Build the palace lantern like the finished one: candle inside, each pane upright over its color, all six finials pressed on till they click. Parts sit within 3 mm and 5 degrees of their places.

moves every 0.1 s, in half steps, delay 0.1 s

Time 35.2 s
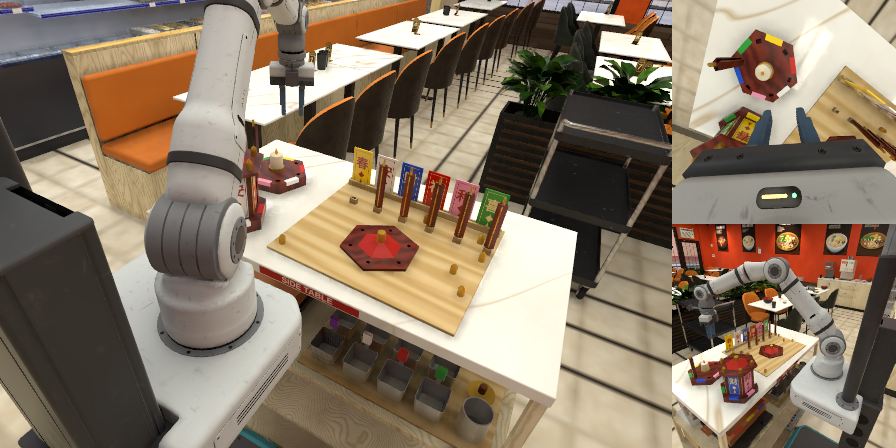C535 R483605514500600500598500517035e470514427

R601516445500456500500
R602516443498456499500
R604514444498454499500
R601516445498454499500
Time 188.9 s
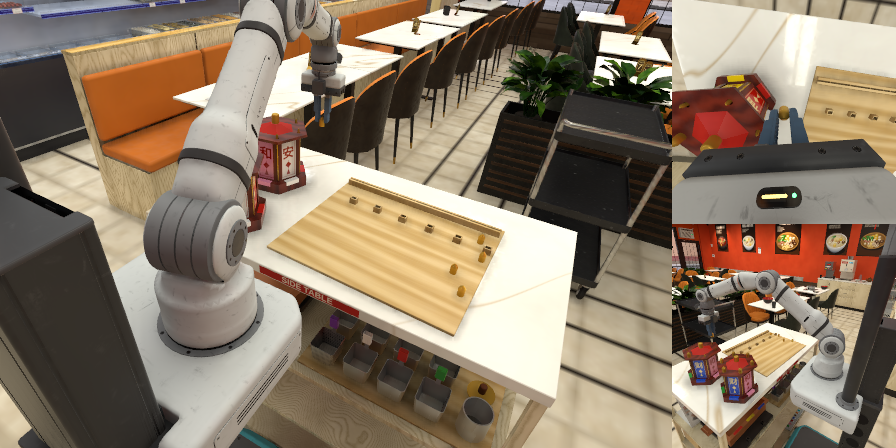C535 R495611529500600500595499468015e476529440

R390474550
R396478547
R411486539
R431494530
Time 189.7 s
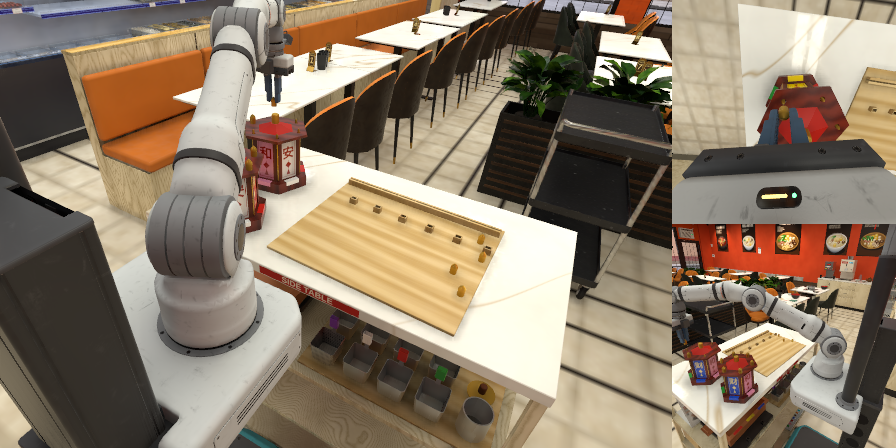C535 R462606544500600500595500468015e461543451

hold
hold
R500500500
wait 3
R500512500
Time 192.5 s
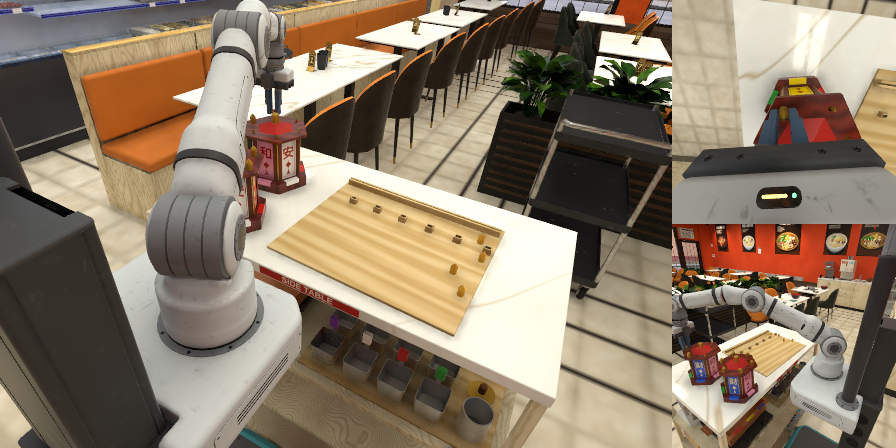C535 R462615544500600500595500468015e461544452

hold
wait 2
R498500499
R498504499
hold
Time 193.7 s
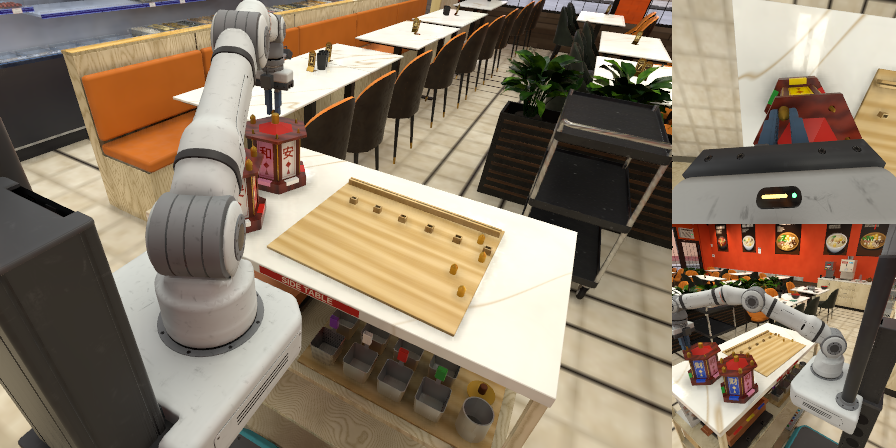C535 R461615544500600500595500468017e461545452

hold
hold
hold
R501484498
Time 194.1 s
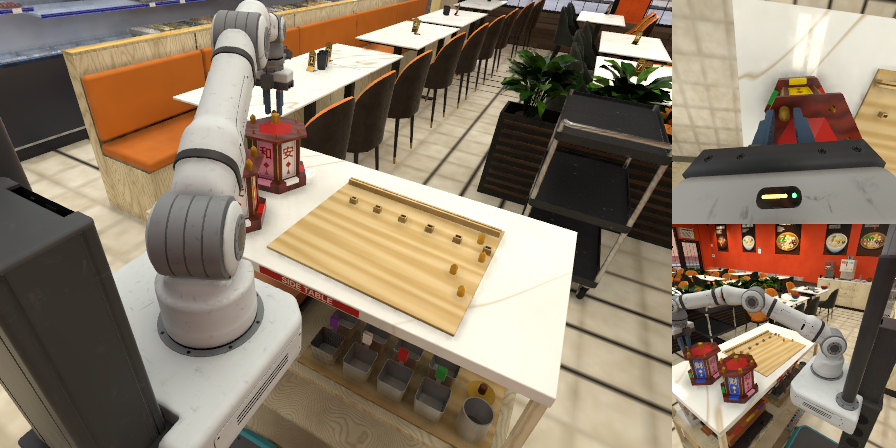C535 R461615544500600500595500468026e461545452

R503468497
R512468489
R525478477
R554484457
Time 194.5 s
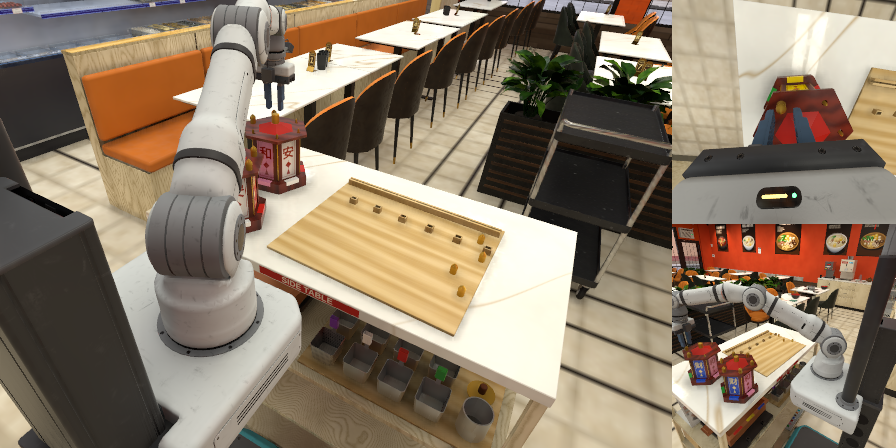C535 R464610542500600500595500468026e462540449

R577484439500500500506
R590486427
R591490423
R592496421
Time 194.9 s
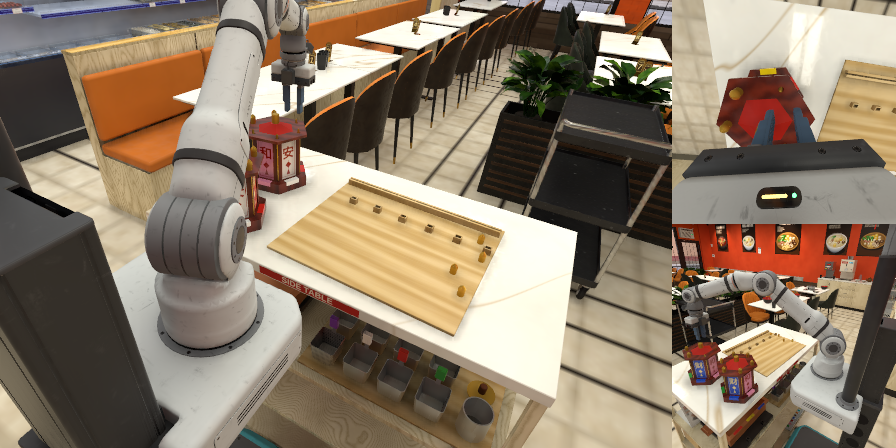C535 R482607527500600500595500468032e470525438

R594498420
R592502418
R589506419
R588512417
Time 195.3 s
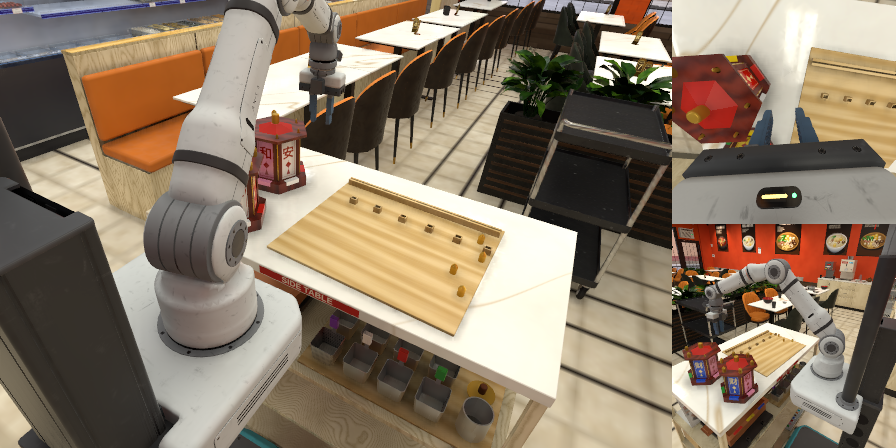C535 R502608510500600500595500468032e478515426

R586514416
R585516415
R585520415
R585524415
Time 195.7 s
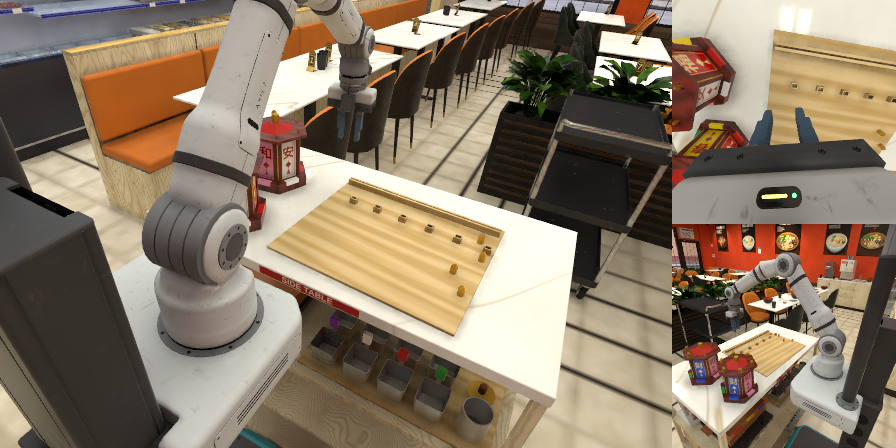C535 R521611492500600500595500468032e486509417

R582524415
R580528414
R579530412
R579532412
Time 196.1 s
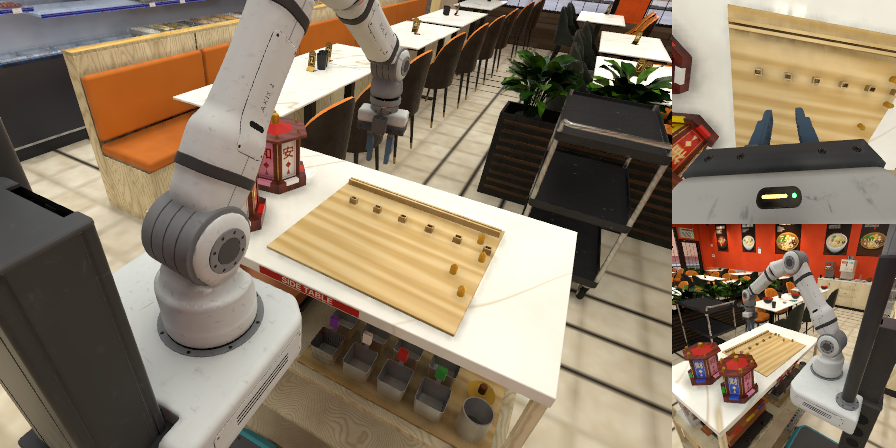C535 R538617473500600500595501468032e493507409

R578534414
R573538413
R572542411
R572546411
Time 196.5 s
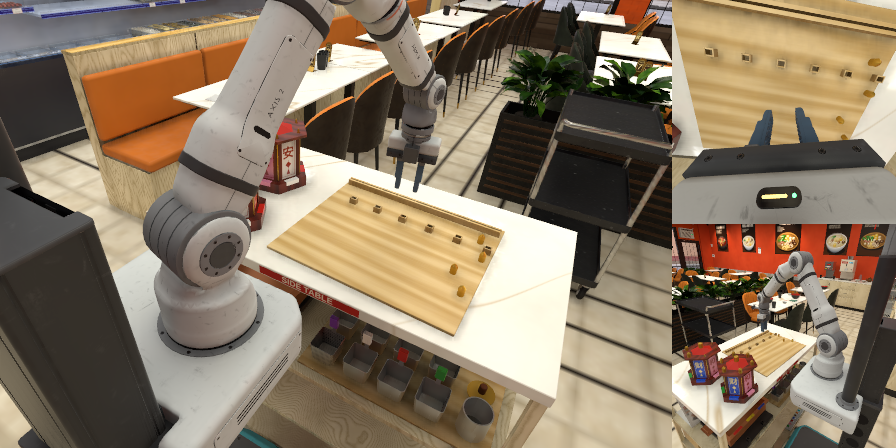C535 R553624457500600500595501468032e500508405

R569548411
R568550413
R563552415
R558550421
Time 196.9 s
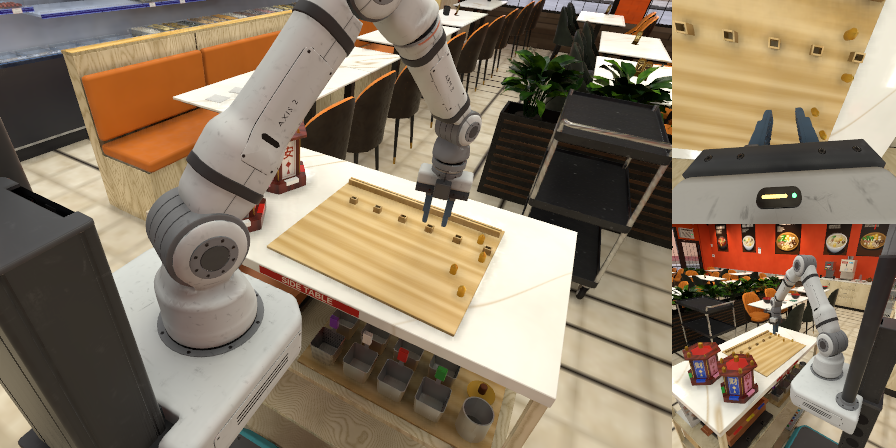C535 R569637435499600501595501468032e514513398

R551544433
R536536452
R522528469
R510514485
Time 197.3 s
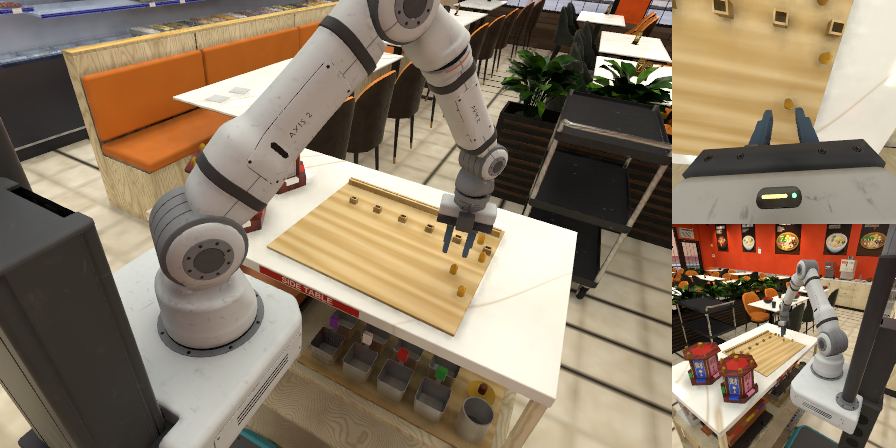C535 R577645424500600500595501468032e522517394

hold
hold
hold
hold
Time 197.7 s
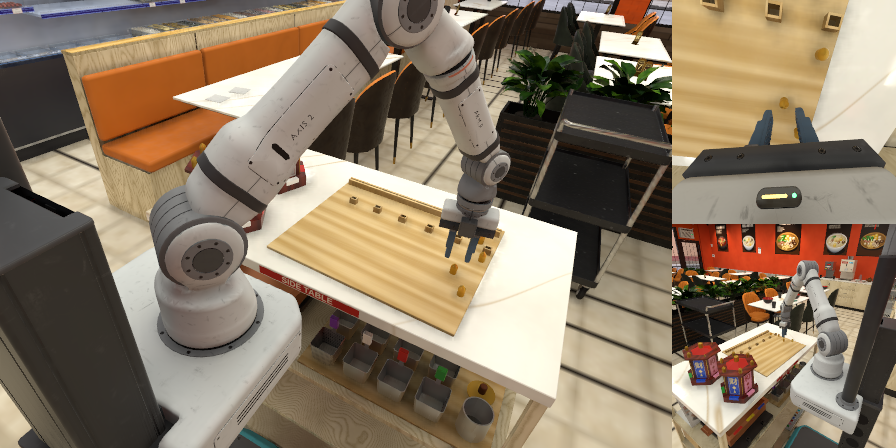C535 R578645424500600500595500468032e522518394

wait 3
R502518501
R502534504
R502540504
R502532501
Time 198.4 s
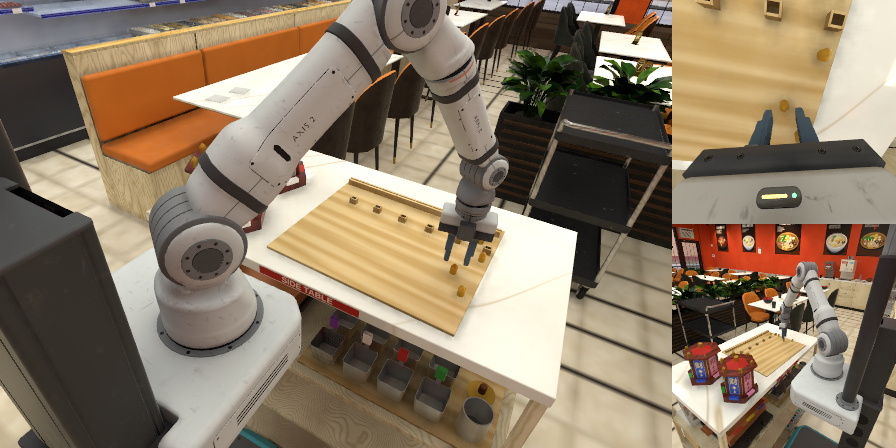C535 R578650424500600500595500468032e525521396

R501516498
hold
R500500500
hold
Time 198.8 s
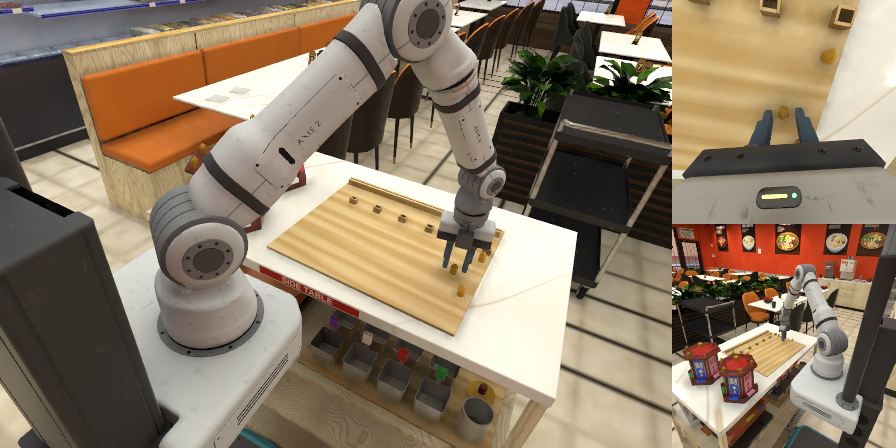C535 R578653424500600500595500468032e526522396

R500500500500500500475
hold
hold
hold
hold
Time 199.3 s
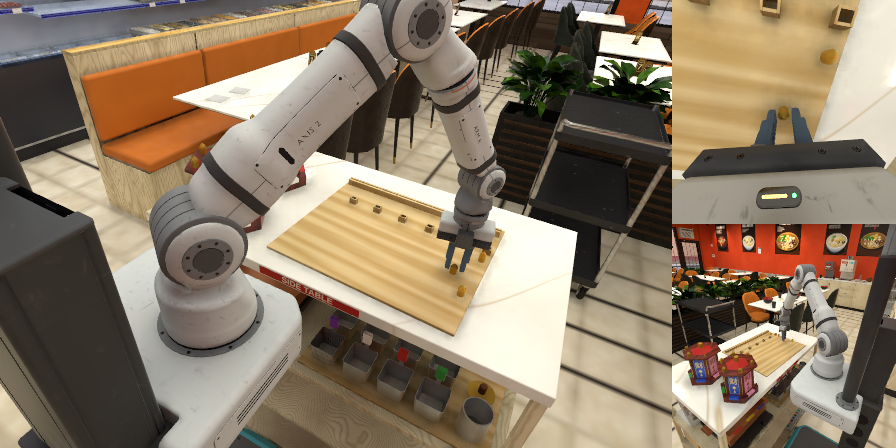C535 R578653424500600500595500468016e526522396

hold
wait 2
R497486500
R493474505
R473464519
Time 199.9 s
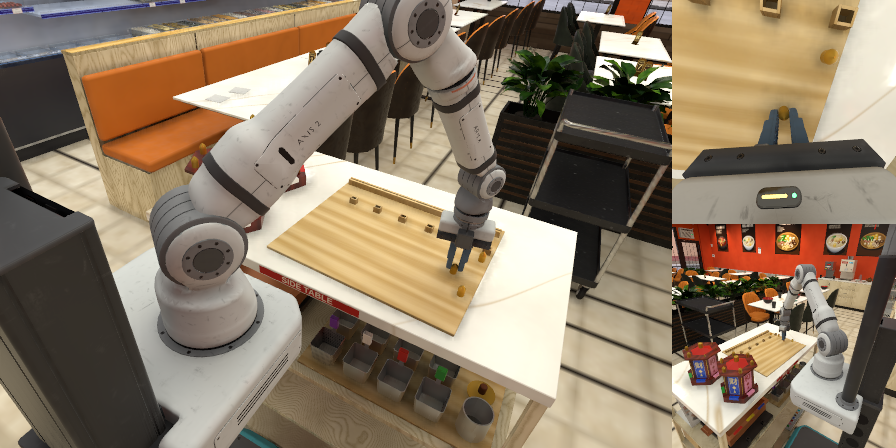C535 R578652424500600500595500468015e525521396

R450460536
R427454551
R414450560
R408450566
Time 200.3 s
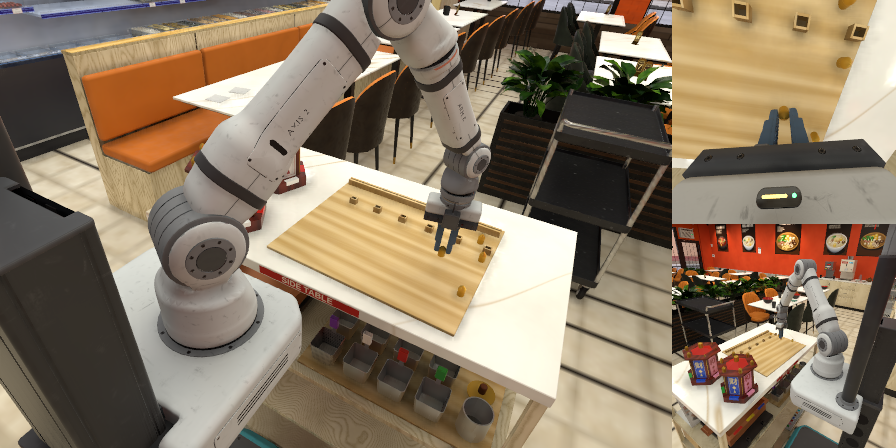C535 R568644431500600500595500468015e517515398

R407452568
R405454566
R405456566
R405458566
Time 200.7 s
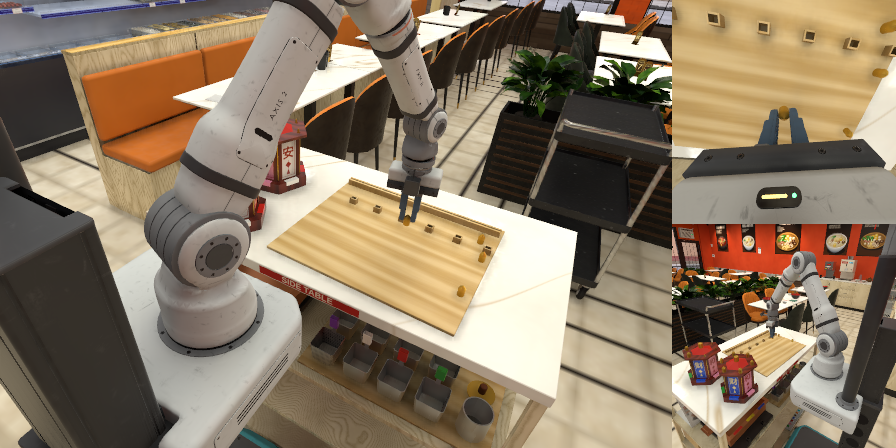C535 R546632447501600500595499468015e498506402

R406458569
R404460568
R404462568
R403462569
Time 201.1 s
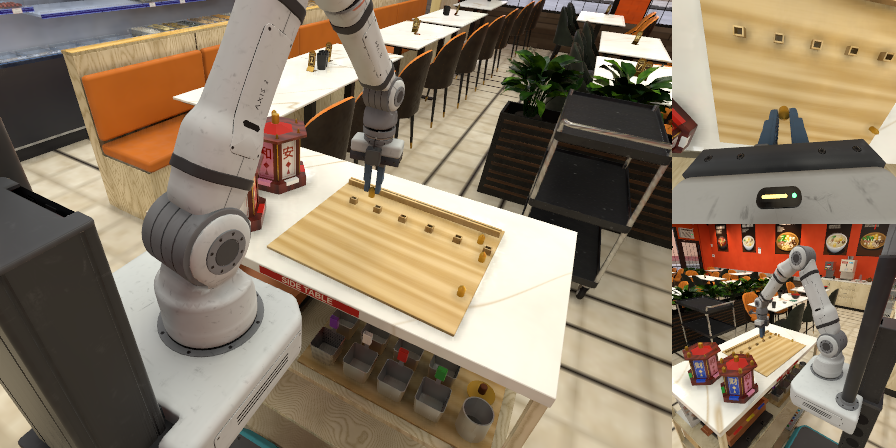C535 R525624462501600500595499468015e486502404

R404464571
R404466571
R403466569
R403468569
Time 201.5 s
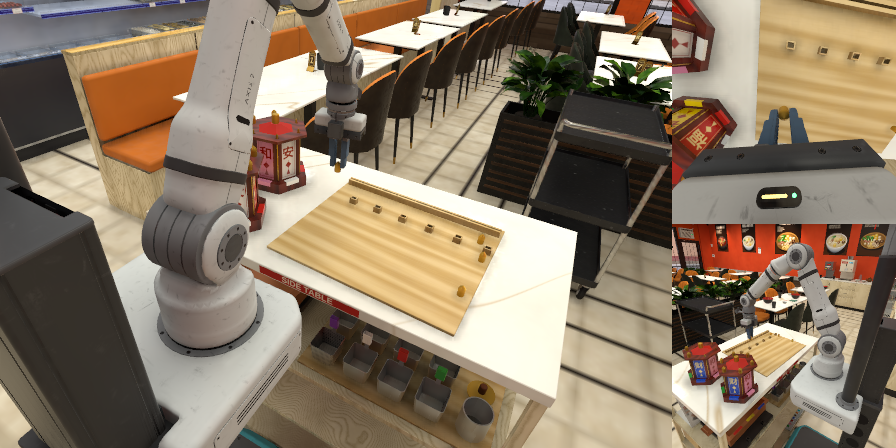C535 R504616477501600500595499468015e476501407

R403470569
R402472571
R402474571
R402474571
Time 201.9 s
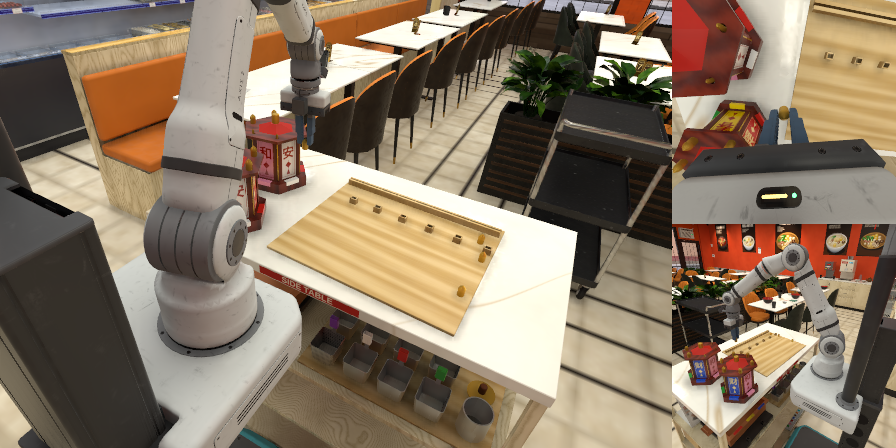C535 R483610492501600500595499468015e468504414

R402478571
R403480569
R408484566
R424490554
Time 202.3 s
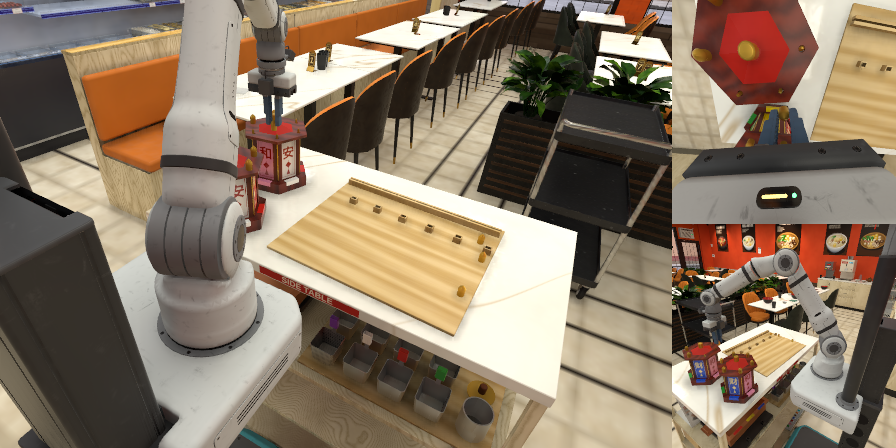C535 R462605507501600499595499468015e460510423

R443498541
R466506524
R484512512
R497510503
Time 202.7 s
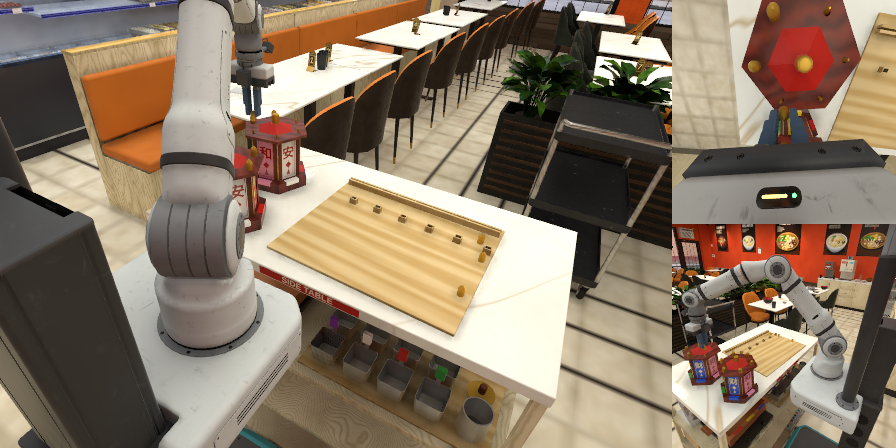C535 R451605514500600500595499468015e456513427

R500504500
hold
hold
hold
hold
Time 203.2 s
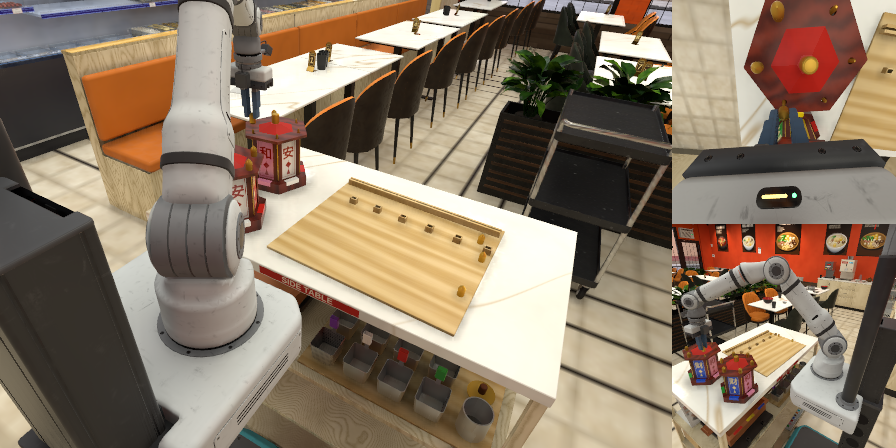C535 R451606515500600500595500468015e456514428

hold
R500512500
R502524501
R502528501
R500524500
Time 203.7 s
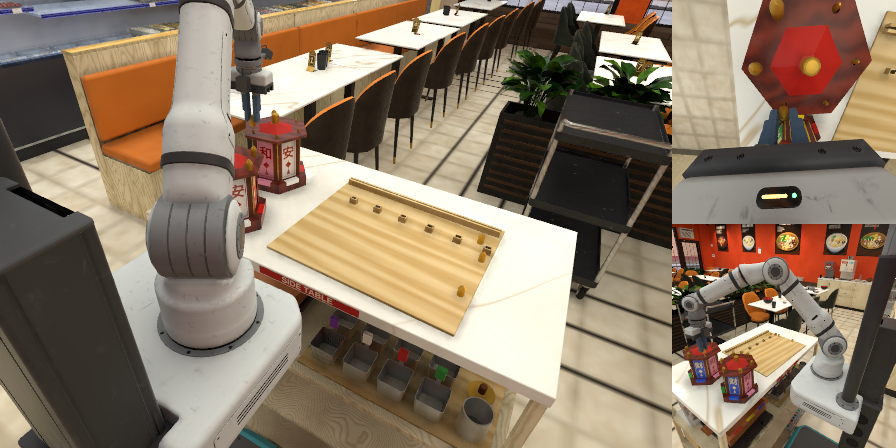C535 R451610515500600500595500468015e456515429

R498522499
R500522500
R500520500
R500520500
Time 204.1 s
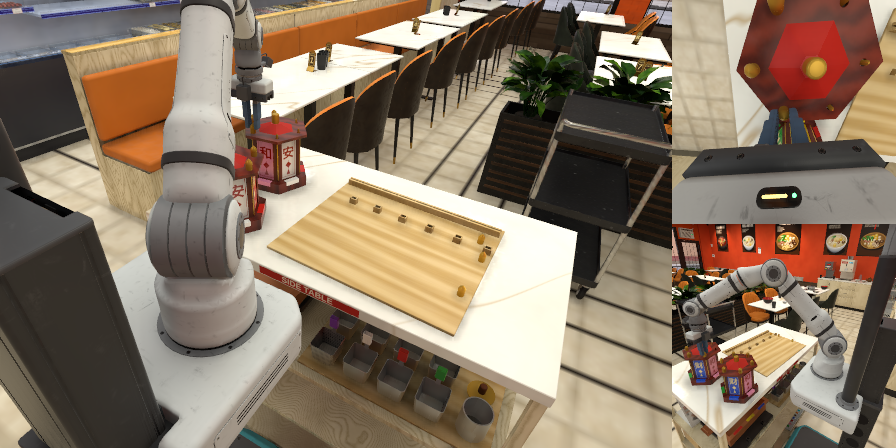C535 R451614515500600500595500468015e456516430

R500528500
R500534500
R500534500
R501534498
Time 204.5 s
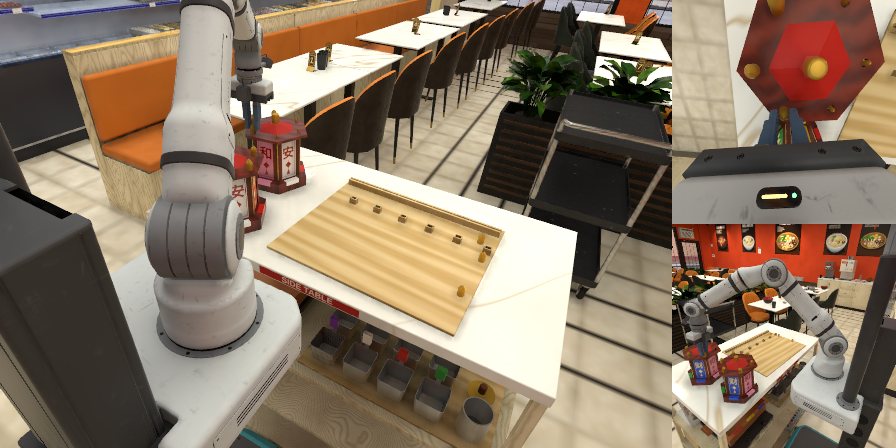C535 R451615515500600501595500468016e456516431

hold
hold
R501518498
R500508500
R500500500
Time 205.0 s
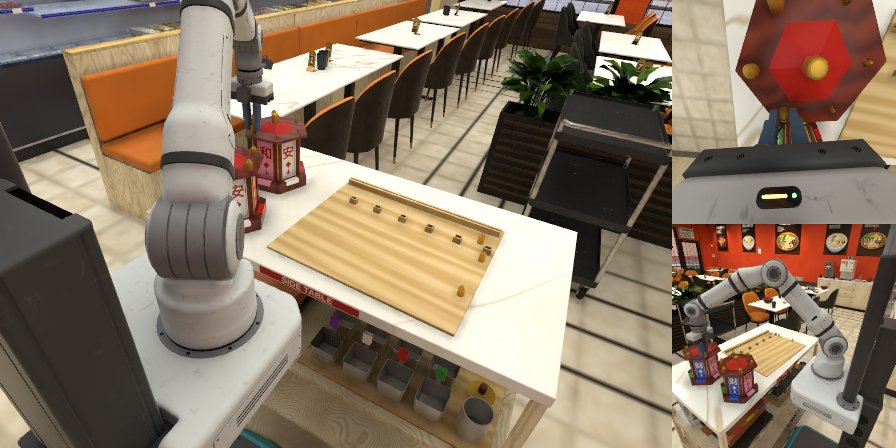C535 R451615515500600501595500468015e456516431

R501494498
R501492498
hold
hold
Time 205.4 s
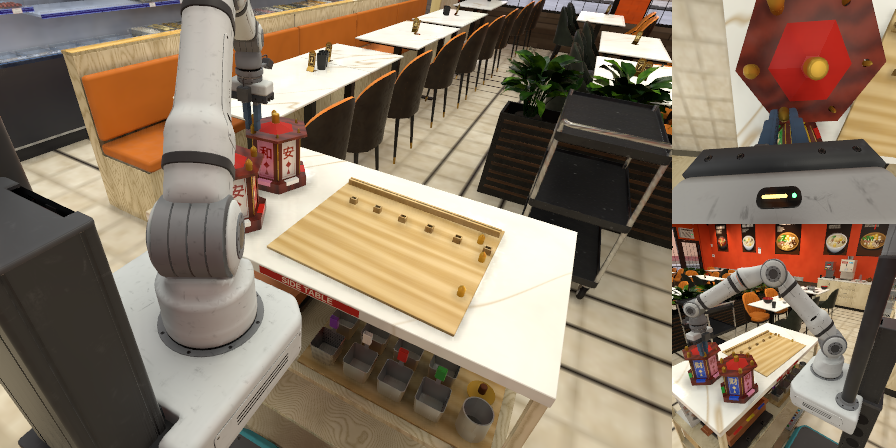C535 R451615515500600500595500468015e456516430

hold
hold
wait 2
R500500497
R500504497
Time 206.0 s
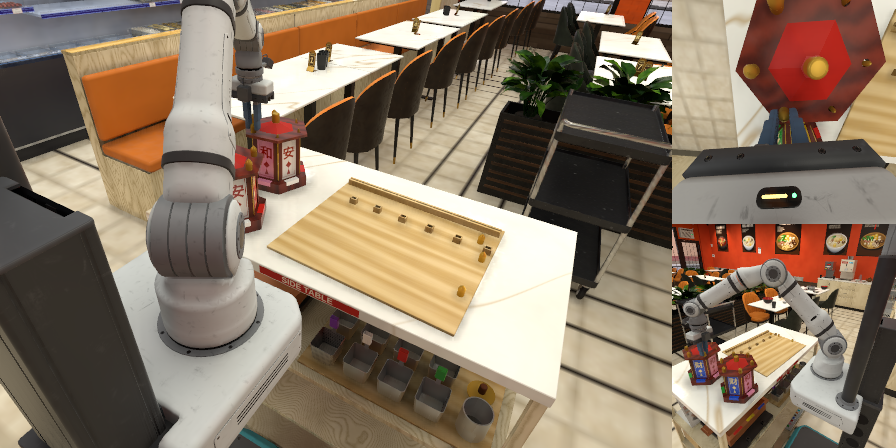C535 R451615515500600500595500468015e456516430

hold
hold
R500500500
hold
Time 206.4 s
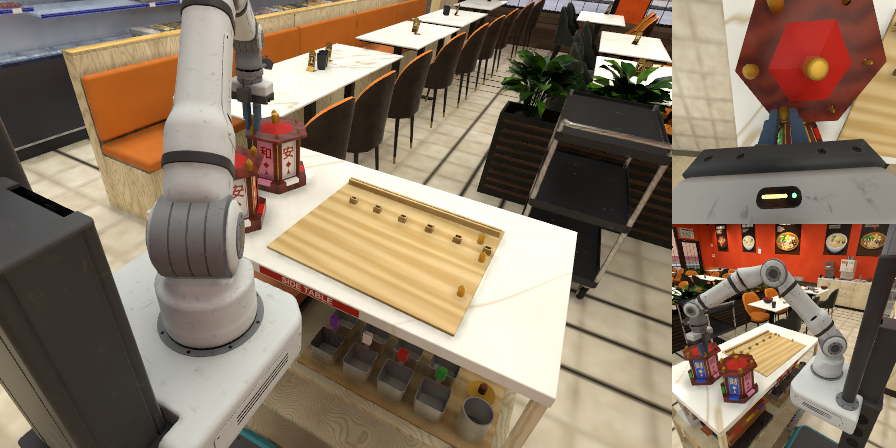C535 R451615515500600500595500468015e456516431

R500500500500500500511
hold
hold
hold
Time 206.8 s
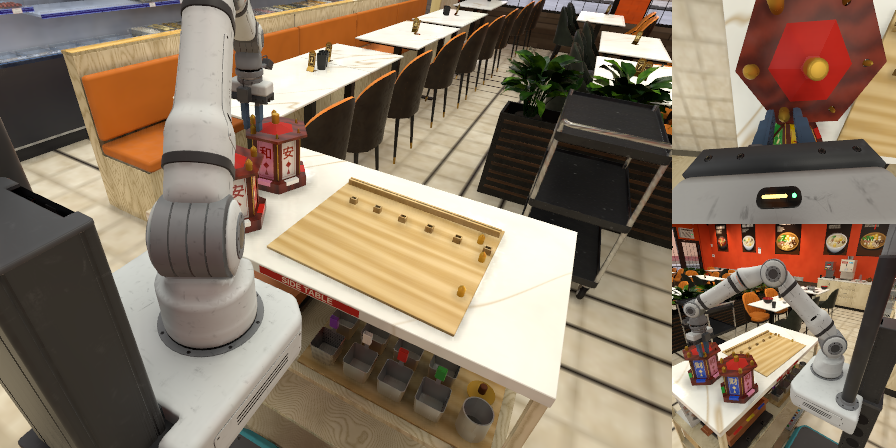C535 R451615515500600500595500468026e456516431

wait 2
R500484500
R503470497
R514468493
R530476487
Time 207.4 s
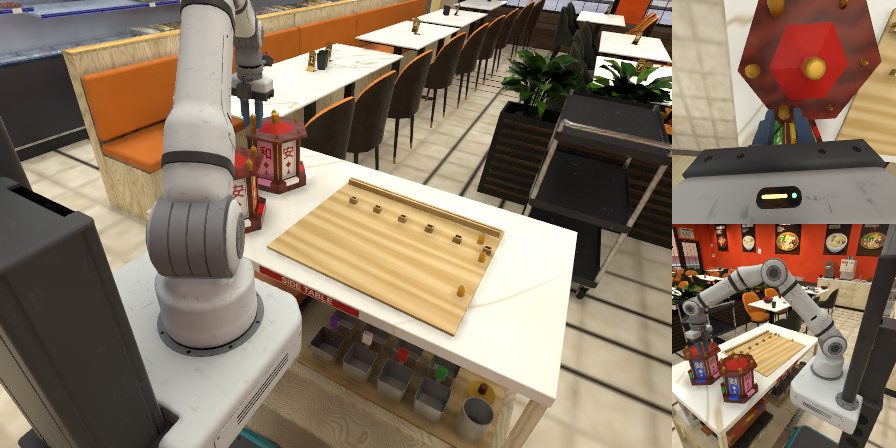C535 R452611514500600500595500468026e457515429

R561484476500498500500
R585486466
R603488457500498500500
R607490456500498500506
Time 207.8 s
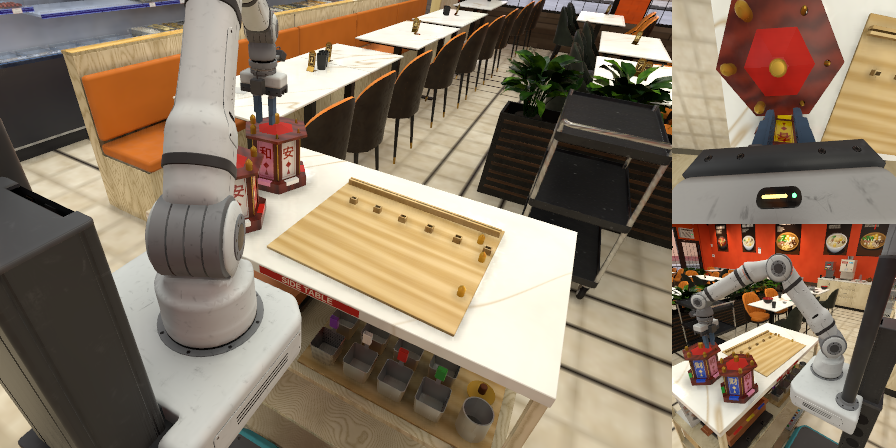C535 R466608509500600500595500469026e464510423

R609494454498498499500
R609498454498498499500
R610502455
R610508455500498500500
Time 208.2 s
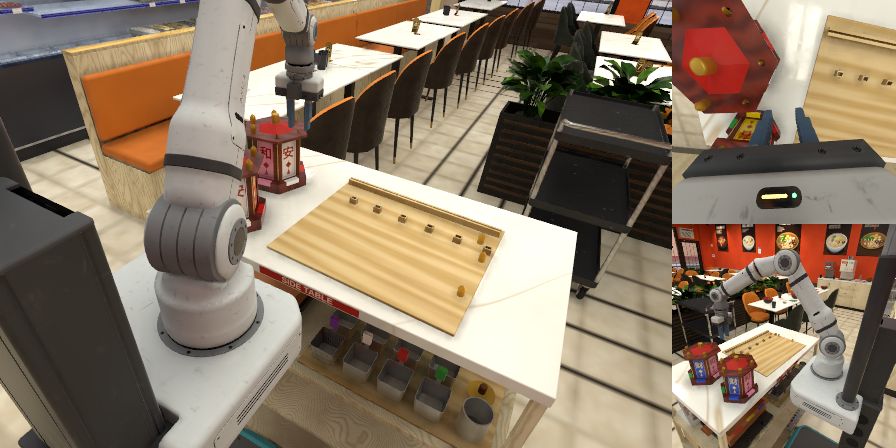C535 R487607500500600500596500471032e471507418

R610510455
R609514454500498497500
R609518454500498497500
R607520456498496499500
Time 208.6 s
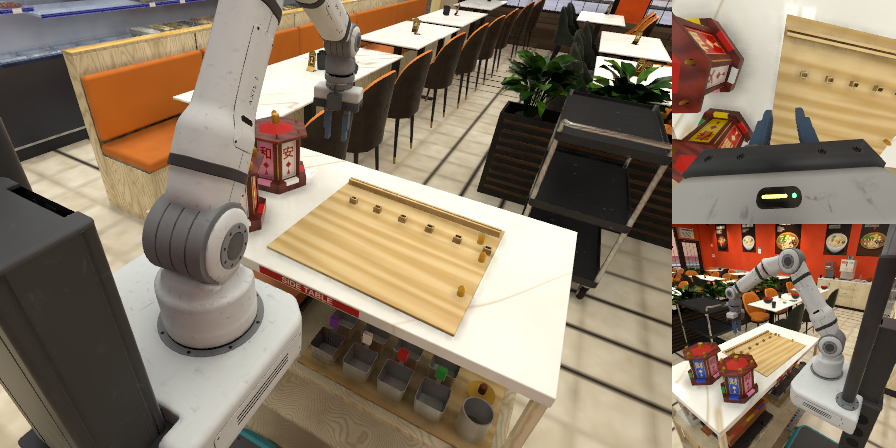C535 R513610489500600500596500472032e483506413

R607522456
R607524456
R607528456501498498500
R606530457
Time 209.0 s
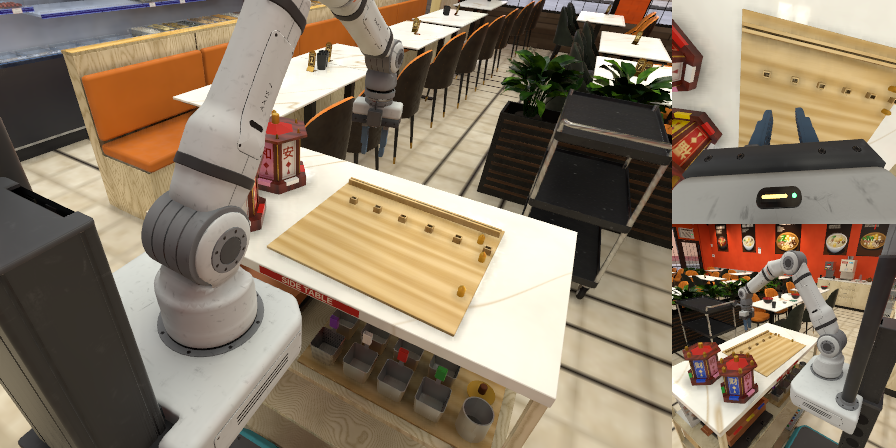C535 R537615480500600500597500474032e494510412

R606534457498498499500
R606534457498498499500
R603538457
R602542456500498500500
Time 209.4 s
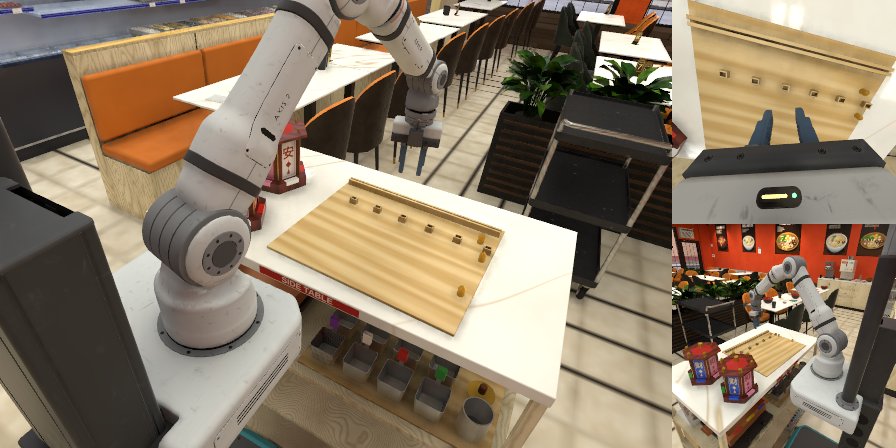C535 R560622471500600500597500476032e507516411

R600546457
R601548460500498497500
R599550459500498497500
R596550459
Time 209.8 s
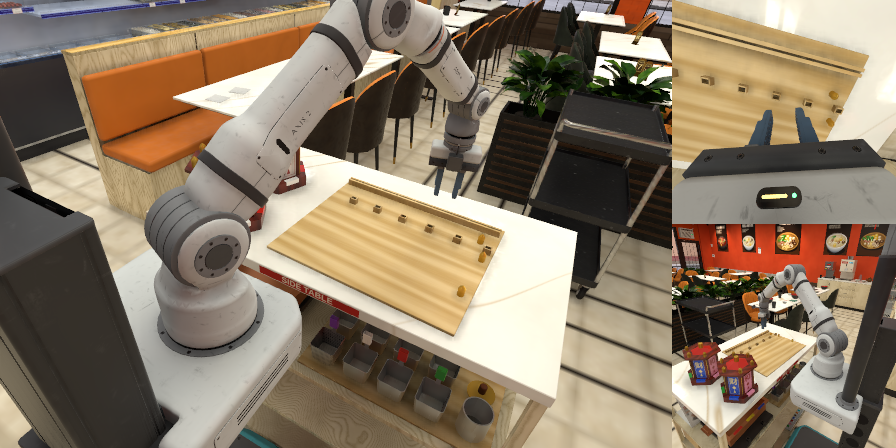C535 R582632462500600500597500477032e522527411

R587548464500498500500
R574544469
R552536479
R533526486
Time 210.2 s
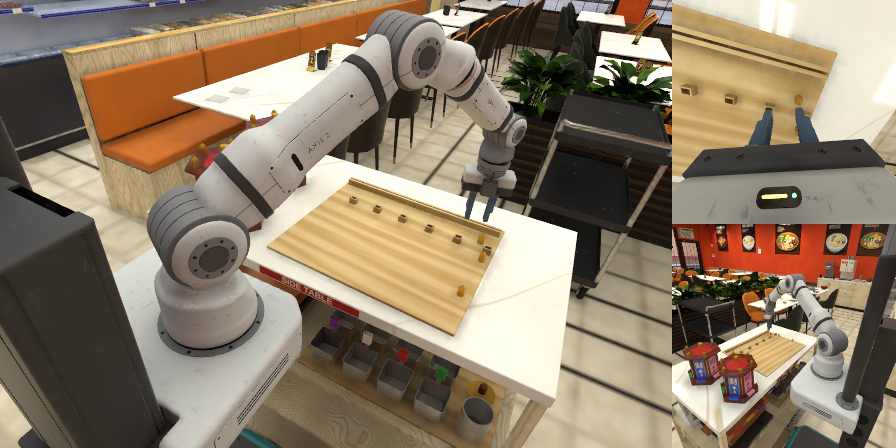C535 R599642454499600500598501478032e532539409

R514512493
R504504498
hold
hold
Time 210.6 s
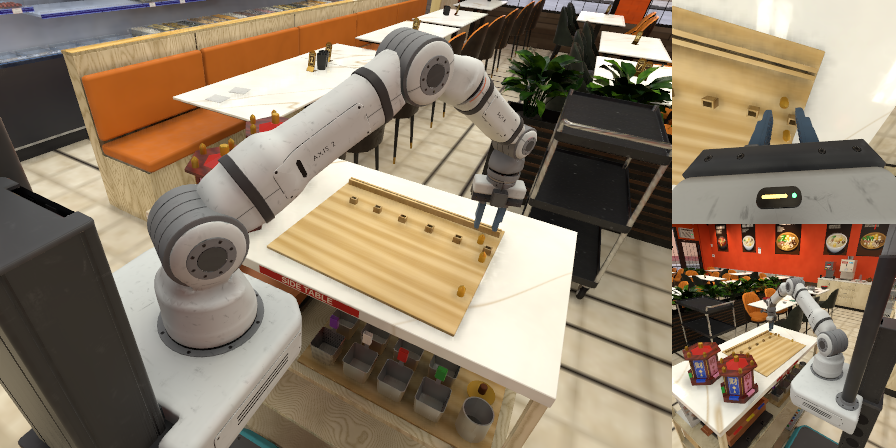C535 R602645453500600500598500478032e534541409

hold
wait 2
R500518503
R502538504
R503544503
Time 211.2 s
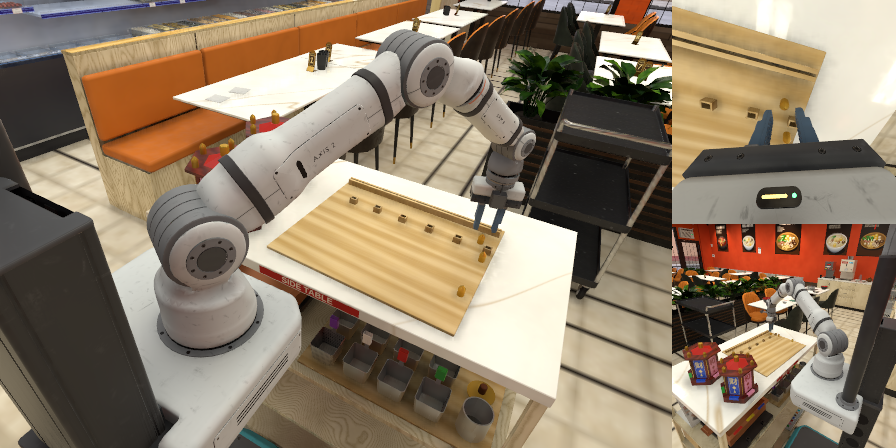C535 R602649454500600500598500478032e535543410

R502534501
R500518500
hold
hold
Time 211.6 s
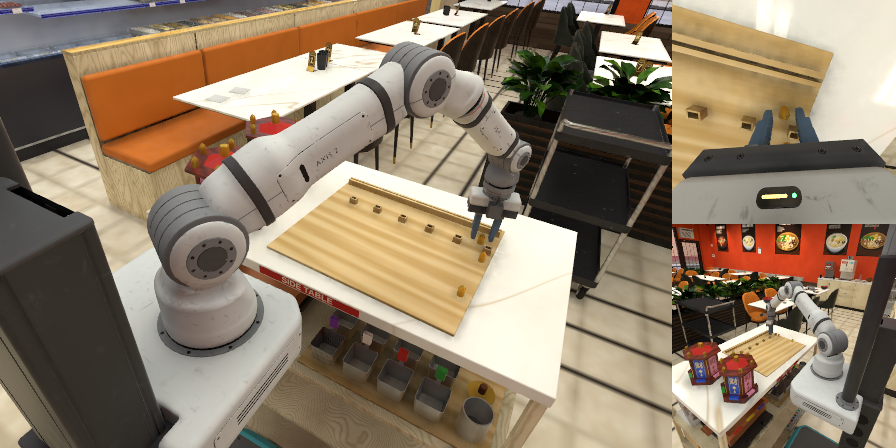C535 R603654454500600500598500478032e536546411

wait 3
R498500499500498500475
hold
R500498500
hold
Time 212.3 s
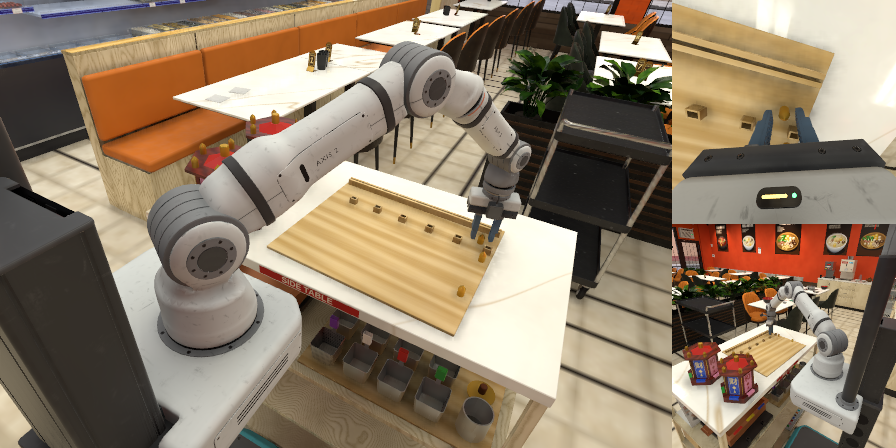C535 R602654454500600500598500479028e536546411

hold
hold
hold
hold
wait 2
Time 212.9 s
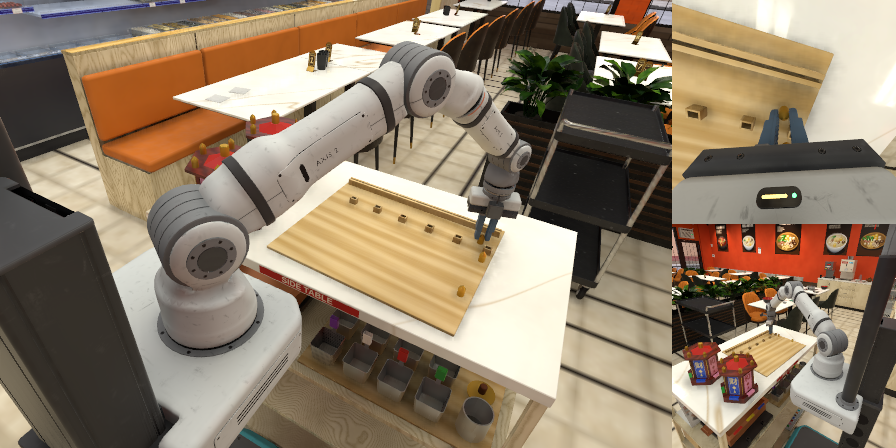C535 R603654454500600500598500479015e536546411

R498488499
R495476503
R474468517
R450468533
R428464549
